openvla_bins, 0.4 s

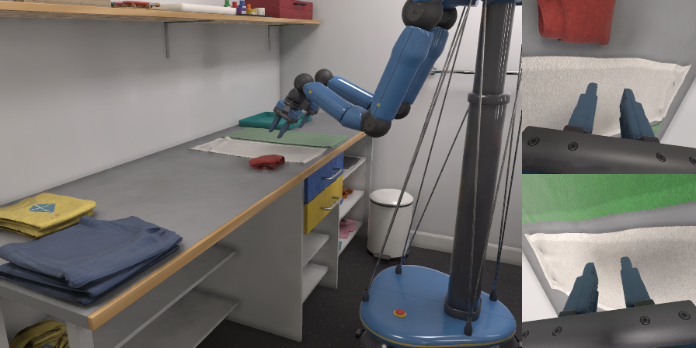R 157 -222 1957, -44 76 48, 77 60 -23, 32. L 60 -165 1776, -44 76 48, -77 -60 23, 32. Base. Camera 1273, -2 -96 -29

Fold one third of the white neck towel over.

172 162 117 112 137 99 101 172 162 116 111 135 99 101 128 128 128
